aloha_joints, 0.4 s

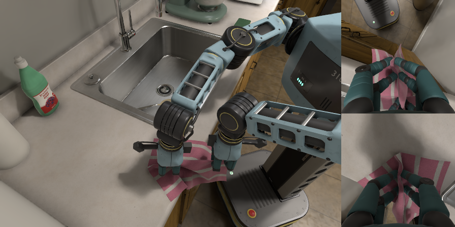R joints 97 -14 -105 32 -75 85 -32, 580 48 185, 7 -2 -100, -24 -97 0, 0, tips 19 -5 132, 19 11 132, -19 17 129, -19 2 128. L joints 130 22 -129 106 -56 64 131, 433 83 201, 0 0 -100, 37 93 -1, 0, tips 18 -1 128, 19 -17 129, -19 -7 129, -19 7 129. Torso joints 638. Camera 652 325 775, -18 -61 -77, -96 29 0
[2.271, 0.392, -2.245, 1.846, -0.985, 1.117, 2.280, 0.00, 0.018, -0.001, 0.128, 0.019, -0.017, 0.129, -0.019, -0.007, 0.129, -0.019, 0.007, 0.129, 1.700, -0.248, -1.839, 0.553, -1.312, 1.485, -0.551, 0.00, 0.019, -0.005, 0.132, 0.019, 0.011, 0.132, -0.019, 0.017, 0.129, -0.019, 0.002, 0.128, 0.638]

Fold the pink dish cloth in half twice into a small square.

[2.348, 0.319, -2.205, 1.759, -0.941, 1.273, 2.290, 0.00, 0.019, -0.022, 0.113, 0.019, 0.017, 0.109, -0.019, 0.025, 0.105, -0.019, -0.025, 0.105, 1.786, -0.126, -1.768, 0.685, -1.274, 1.463, -0.506, 0.00, 0.019, 0.024, 0.112, 0.019, -0.031, 0.100, -0.019, -0.017, 0.108, -0.019, 0.031, 0.102, 0.638]
